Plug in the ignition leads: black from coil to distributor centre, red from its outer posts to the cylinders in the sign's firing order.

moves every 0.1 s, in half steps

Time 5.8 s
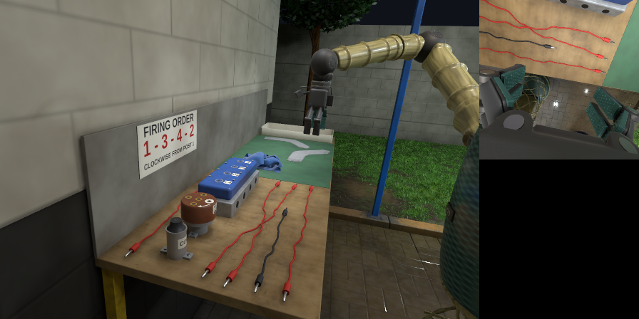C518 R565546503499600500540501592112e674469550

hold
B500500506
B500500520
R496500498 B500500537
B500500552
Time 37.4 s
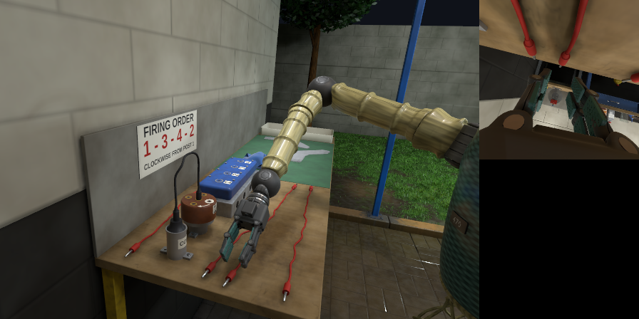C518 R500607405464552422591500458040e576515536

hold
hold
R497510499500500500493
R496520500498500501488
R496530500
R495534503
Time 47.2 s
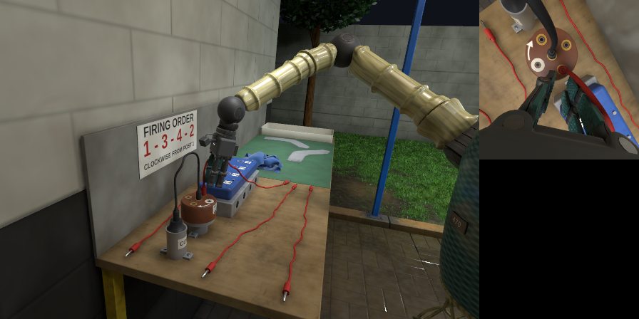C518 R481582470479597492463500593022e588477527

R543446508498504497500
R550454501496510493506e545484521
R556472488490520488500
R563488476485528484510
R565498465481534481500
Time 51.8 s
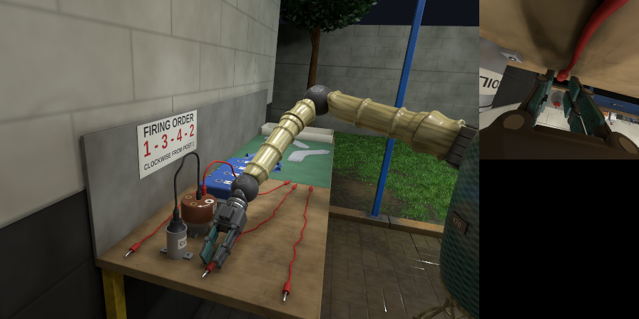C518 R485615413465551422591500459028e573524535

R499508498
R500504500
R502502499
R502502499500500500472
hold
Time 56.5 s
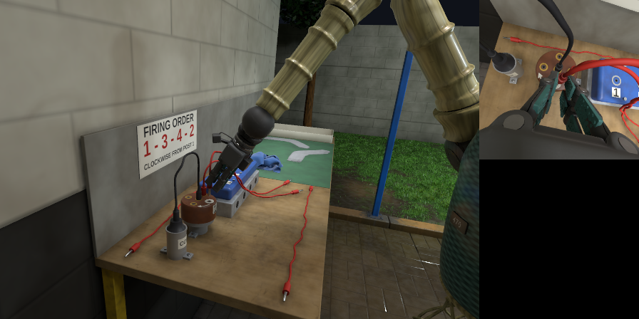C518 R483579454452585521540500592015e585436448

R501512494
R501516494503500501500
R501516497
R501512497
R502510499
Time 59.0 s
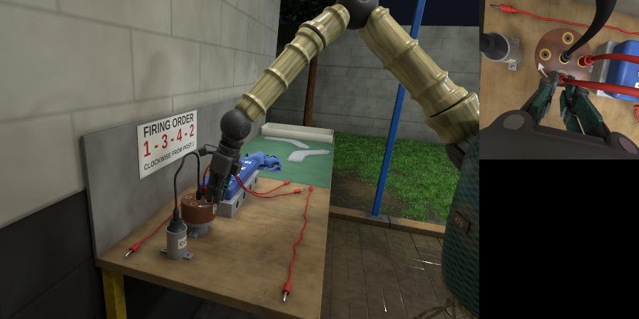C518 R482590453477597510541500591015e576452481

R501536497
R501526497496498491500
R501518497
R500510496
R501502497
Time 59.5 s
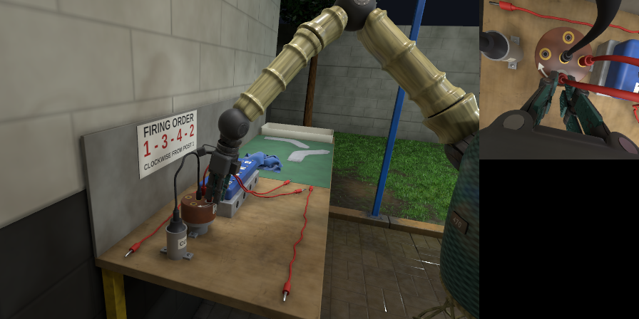C518 R482590453479597509540500592015e576452483

R502496496
R502494496499500498510
R502494496500500500508
hold
hold
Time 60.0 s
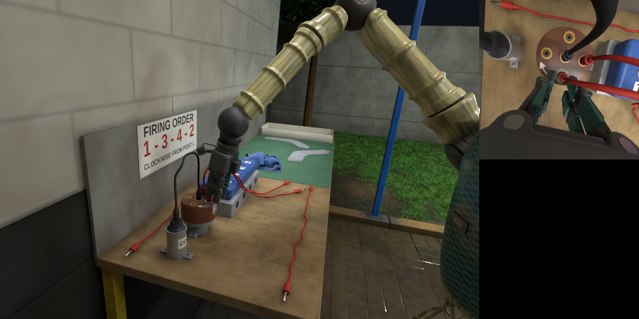C518 R483588452480598509540500592023e577452484

R502498499
R508488497
R520470490e523484509
R531454485e535472511
R539448487497502499500e544466510
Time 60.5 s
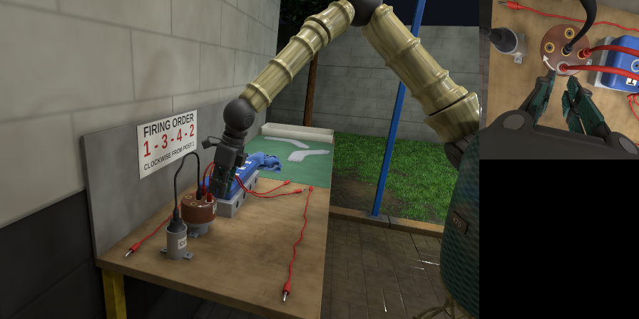C518 R487581451480598508540500592023e581449485

R545452488495504496500e546470516
R552470495488512493507e543484534
R558494505482520490500e538500559
R564514514474526488514e534516578
R567526516470528486500e534526585
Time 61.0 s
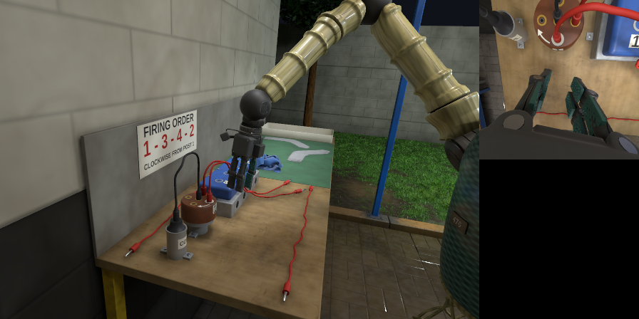C518 R503578451487599495555511583037e592445496

R566528507469530485500e530532583
R560528490470532483500e522536574
R552530474470532483500e511538562
R548532457469530484500
R545532447470530486503
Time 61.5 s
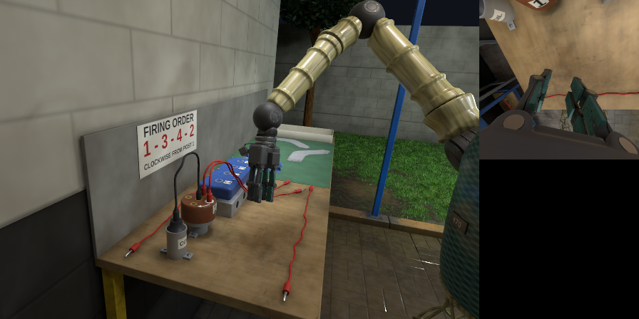C518 R518586445496595470578522559037e598454514

R544532443470530486500
R543530441469530484500
R544530443469532485500
R541530442470532486500
R538528440468530487500e492566555
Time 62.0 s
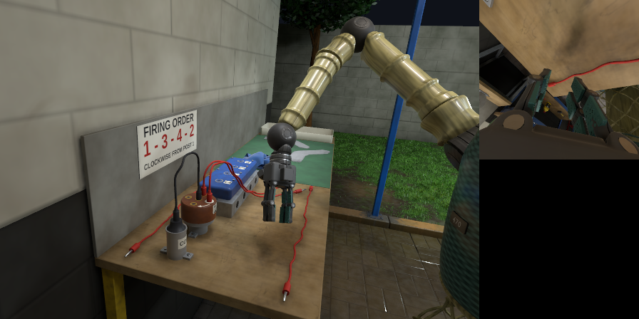C518 R529594430496584446593523528040e596465524

R527524435468530487500e487574554
R517522430467532486500
R509518425467530486500
R506516420467530486500
R504516421468532487500
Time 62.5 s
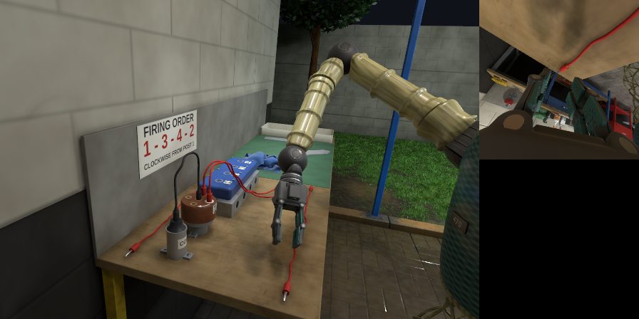C518 R532599413489568428599514498040e590484534

R503516424468532487500
R503520431471528488500
R503526446476522489500
R502528463484516494500
R501526480492508498500
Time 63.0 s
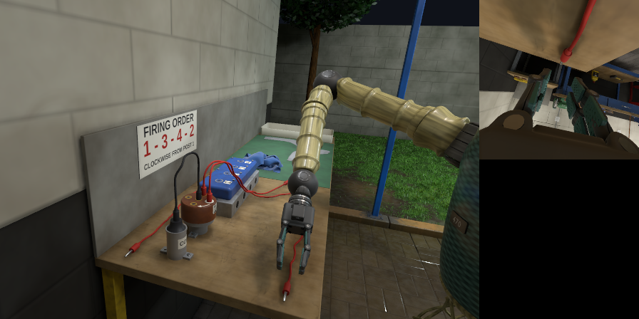C518 R533605397477553418596500473040e582509540

R502520492496504500500
R501510497
hold
hold
hold
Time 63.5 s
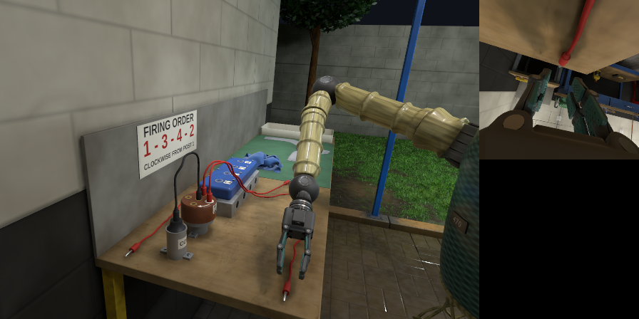C518 R533607397476551418596500472040e582515541

R497510499500502500492
R496520500500504500488
R496530500500504500500
R498534501500504500500
R500528500
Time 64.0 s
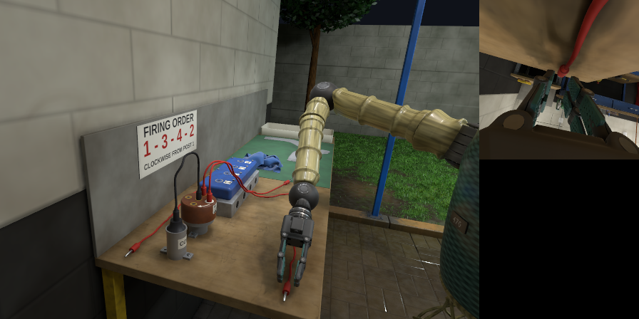C518 R533613397474551418595500470028e580520541

R500520500
R500512500
R502508499
R502504499
hold
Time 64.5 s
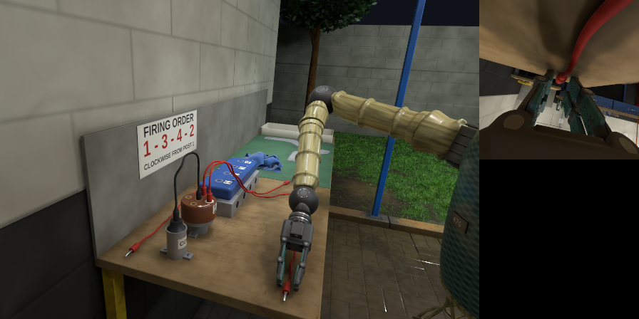C518 R533617397474551418595500469028e580524541

R499500498500500500472
hold
hold
hold
hold
hold
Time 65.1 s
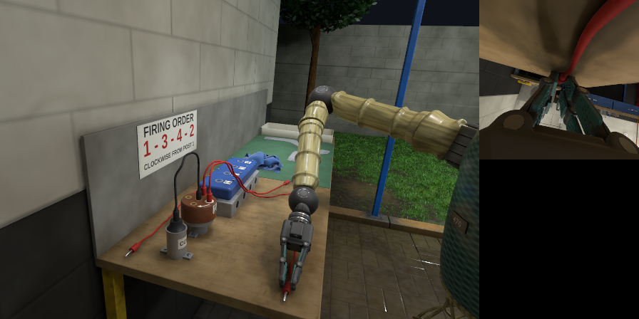C518 R532617397474551418595500469015e580524541

R500492500
R500480500
R498458504506496501500
R495442508512492504500
R492434510519488507500
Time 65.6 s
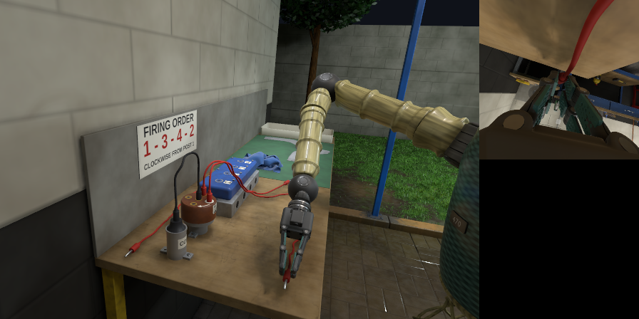C518 R532609398475554420596503472015e581512539

R490436511523484509500
R490436514524484511500
R488430518526482512500e525358436
R488426518528480510500
R484420520532478513500
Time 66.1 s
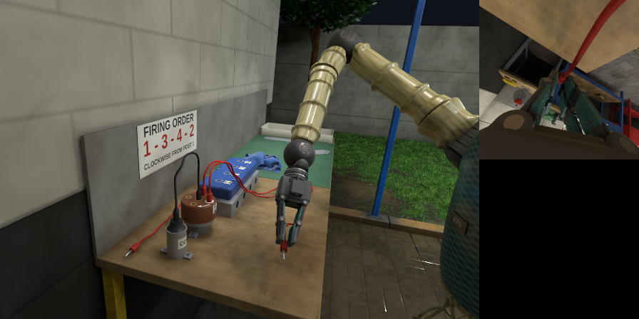C518 R529588402482570431598518492015e586475524

R482410521534476516500e555366422
R484406522536474515500e563378424
R483404525537474514500e566388425
R478406526539474516500e564402426
R476412525537474517500
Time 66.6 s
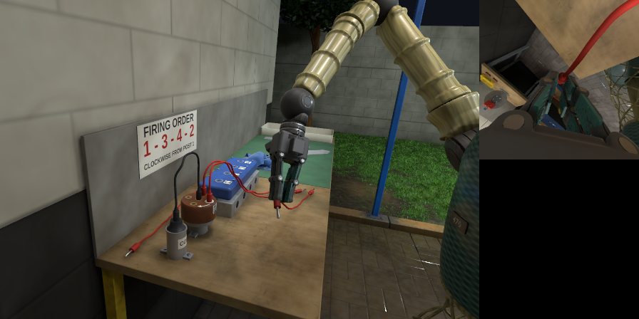C518 R524564409484586452593530522015e602445506

R464428533537474517500
R448452545537474517500
R433476555537474517500
R423492561537474517500e482486450
R419498562539474516500e474492452
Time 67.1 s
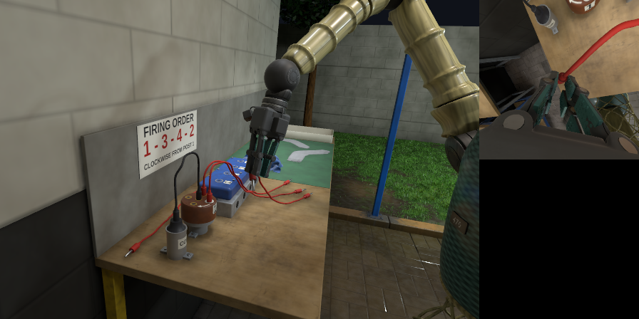C518 R509555422479595477579530553015e606435492

R418500565537474517500e472492449
R417502563537474517500e472492445
R419504562537474517500e469494444
R426516555537476517500e467496438
R434532545534476516500
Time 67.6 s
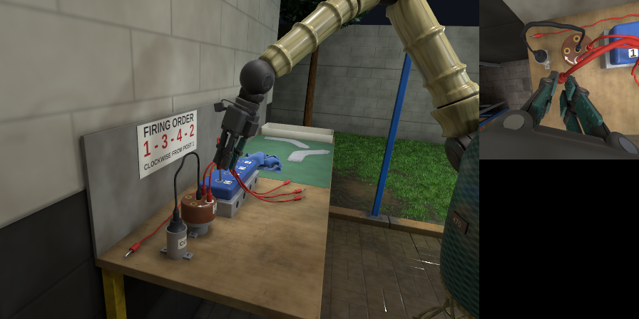C518 R488557438468595502561519577015e598434480

R444546536531476515500
R452550529529480515500
R460552523528482513500
R464552521526482512500e459506381
R464550518523484509500e460512386
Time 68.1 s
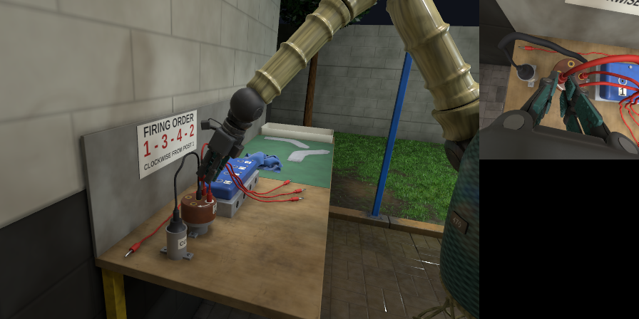C518 R477571445456588517544504590015e587436457

R469546515517488508500e461520406
R477540512510492505500e467520433
R485530510505496504500e476518459
R491518504
R496510500
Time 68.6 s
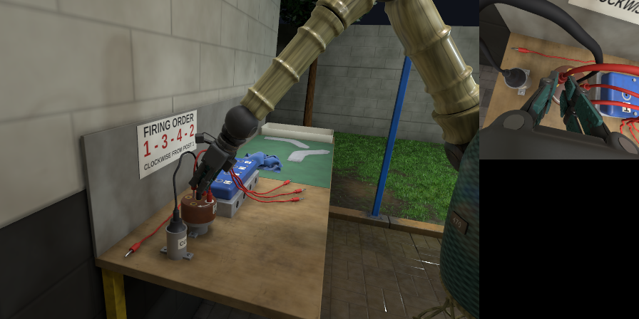C518 R472579448452585521540500592015e580440443

hold
hold
hold
R502502499
R501508497
R500514496
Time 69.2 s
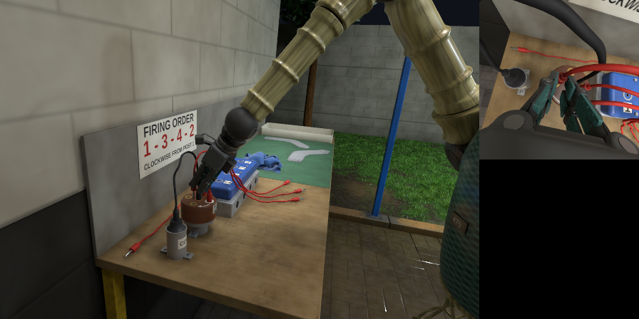C518 R472580448452585521540500592015e579441441

R500516493503500501500
R501516494
R501514497
R500512500
R501512502
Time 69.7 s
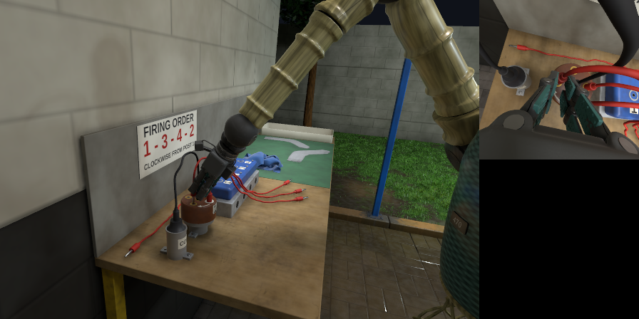C518 R472584447451585522540499592015e577443435

R502510499
R502508499
hold
hold
hold
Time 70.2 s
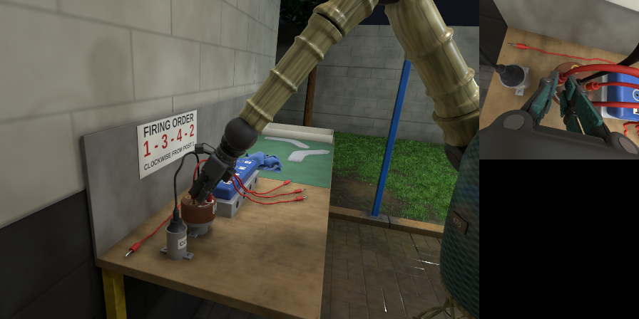C518 R472586447451585522540499592015e576444433

R500502500497500492500
R499502498493500485500
R498504501488500477500
R498508501483500470500e482538664
R500510500484500468500e479550642
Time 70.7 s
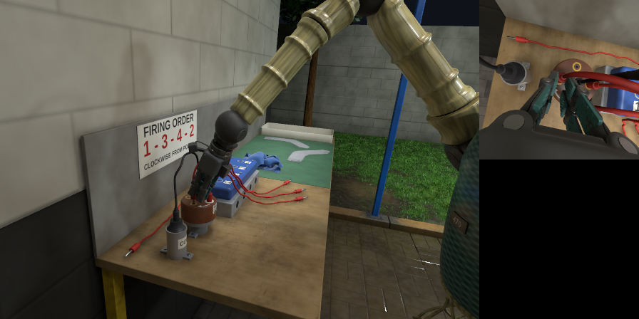C518 R471585447462591518540499591015e574447460

R502516499484500468500e478558617
R502524499488498477500e479550578
R502530499491498487500
R503542498
R502552496
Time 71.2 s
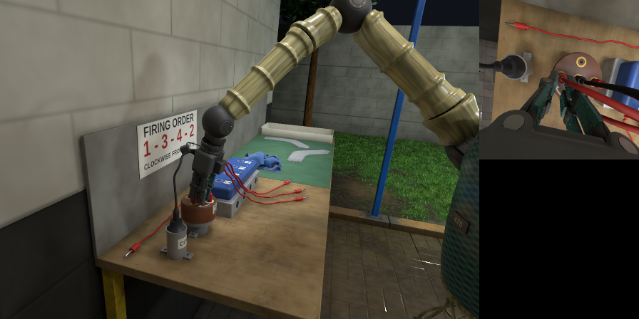C518 R471588447478597509540500592015e570456476

R502548499
R502544499
R502546499
R501544497
R501536497
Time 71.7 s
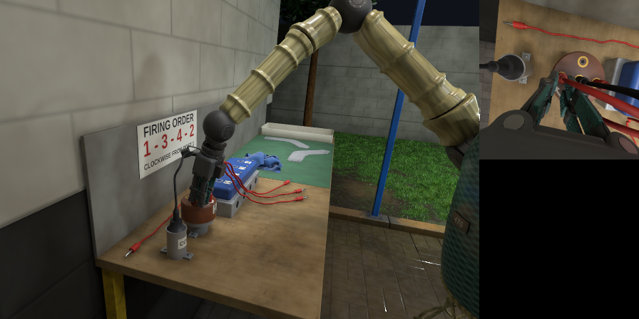C518 R471590447477597510540500592015e569456474

R501526497
R501516497
R501508497
R502502499
R501496497498500497510e499506517
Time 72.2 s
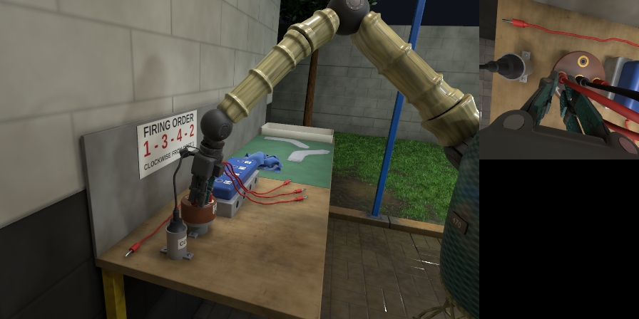C518 R471590447479597509540500592015e569456476

R501496497499500498508
hold
hold
R502500499
R506494498
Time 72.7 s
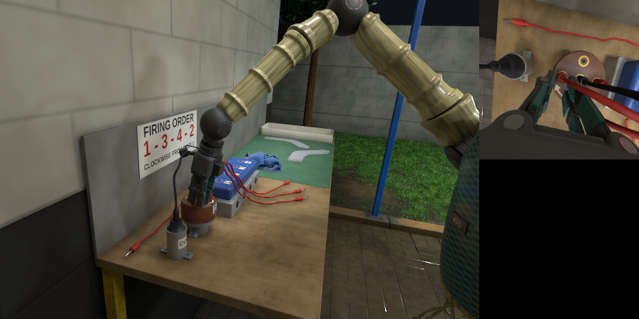C518 R471589447480598509540500592023e569457477

R511482495
R520466490
R529452486
R532444484
R530442481497502499500e539468508
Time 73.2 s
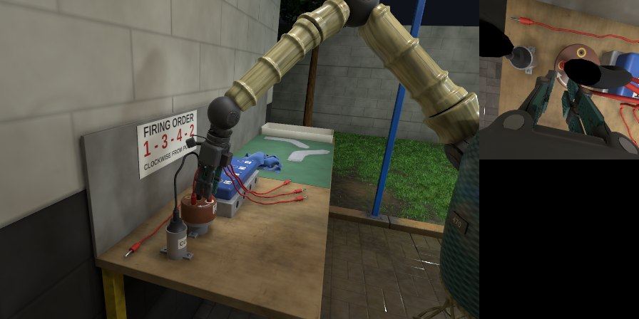C518 R477579444480598509540500592023e577449476

R518444476495506496500e529480515
R504444476492508495504
R490446473490510495500
R484444468487514494506
R481442467486516493500
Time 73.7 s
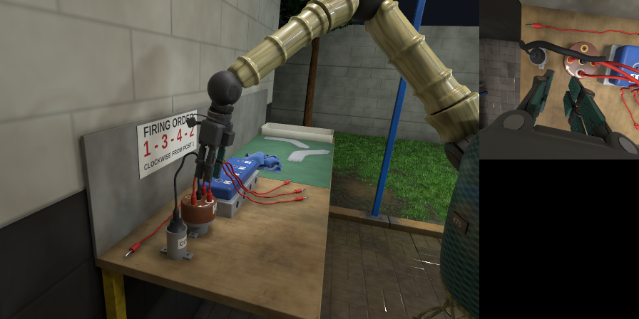C518 R478564437484599502547506588030e581446479

R480436465485516491503e499508513
R479432464483516492500e497508514
R478428462481516493500e497506507
R477426457483518492500e494504499
R476426456483518492505
